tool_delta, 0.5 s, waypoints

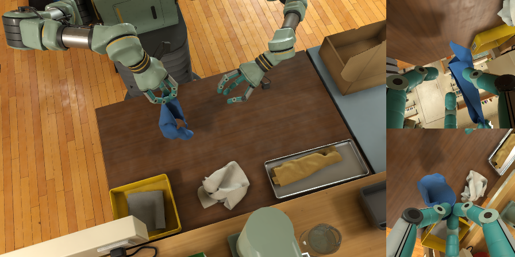R -135 812 482, 32 94 -6, 39 -19 -90, 2, tips 0 -7 145, 7 7 146, -6 7 146. L 44 982 580, -76 53 -38, 49 9 -87, 41, tips 0 28 147, 25 -14 147, -25 -14 147. Base. Camera 1953, -7 91 42, 100 7 0

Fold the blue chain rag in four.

R499501498500500503498t500511493i496494497m504494497 L499500502500499502499t500501500i500500500m500500500 B500500500
